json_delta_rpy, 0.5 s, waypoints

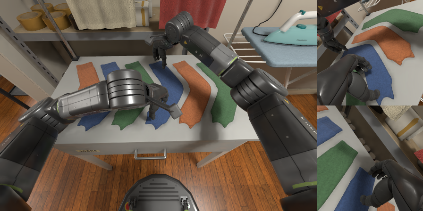R 684 -7 866, 0 0 -100, 89 46 0, 60, tips 15 10 124, 21 84 126, 4 84 125, -12 85 122, -27 83 111. L 406 1 866, 0 0 -100, -88 48 0, 60, tips 15 -10 124, 21 -84 126, 4 -85 125, -12 -85 122, -27 -83 111. Base. Head 0 46. Camera 156 0 1251, 57 0 -82, 0 -100 0

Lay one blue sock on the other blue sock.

{"right": {"position": {"x": -0.4, "y": -0.9, "z": -30.0}, "thumb": {"thumb_x": 0.2, "thumb_y": 0.1, "thumb_z": 0.0}, "index": {"index_x": 0.0, "index_y": 0.5, "index_z": 0.0}, "middle": {"middle_x": 0.0, "middle_y": 0.4, "middle_z": -0.1}, "ring": {"ring_x": 0.0, "ring_y": -0.4, "ring_z": 0.0}, "little": {"little_x": -0.6, "little_y": 3.6, "little_z": -1.9}}, "left": {"position": {"x": -0.2, "y": 0.9, "z": -29.3}, "grip": 0.62, "thumb": {"thumb_x": 0.2, "thumb_y": -0.1, "thumb_z": 0.0}, "index": {"index_x": 0.0, "index_y": -0.6, "index_z": 0.0}, "middle": {"middle_x": 0.0, "middle_y": -0.4, "middle_z": 0.0}, "ring": {"ring_x": 0.0, "ring_y": 0.4, "ring_z": 0.0}, "little": {"little_x": -0.6, "little_y": -3.6, "little_z": -1.9}}}
